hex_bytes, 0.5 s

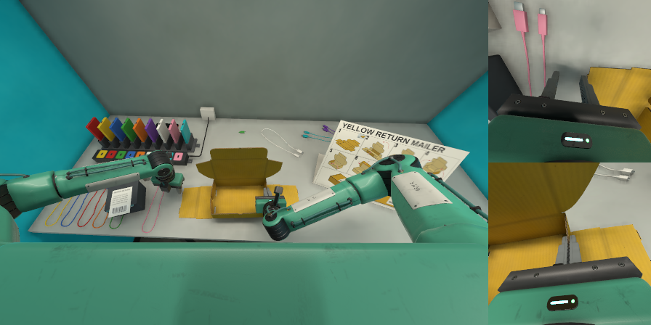R 96 686 326, -3 55 83, 100 0 3, 2. L -311 708 340, -10 100 -1, 99 9 -9, 40. Base. Head 0 55. Camera 733, 0 82 57, 100 0 0

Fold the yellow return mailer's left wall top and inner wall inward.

800800800800800800FFF7FE8107FE800800800A2D800800800800800
